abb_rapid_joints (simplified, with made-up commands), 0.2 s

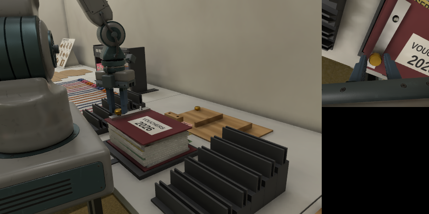R joints -80 29 -43 140 49 26 137, 296 216 119, 0 0 -100, 62 -79 0, 33. Torso joints 560. Base. Camera 73 -509 364, 43 85 -31, 88 -47 -5
MoveAbsJ [-80.2,29.4,-42.5,140.1,49.5,26.0,136.9], v10, fine, tool0;
g_MoveTo 32.9;
Set_torso [559.6];
Set_base [0.0,0.0,0.0];

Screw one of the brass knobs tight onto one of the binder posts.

MoveAbsJ [-78.6,28.8,-40.8,140.2,47.8,25.1,131.6], v40, fine, tool0;
g_MoveTo 39.9;
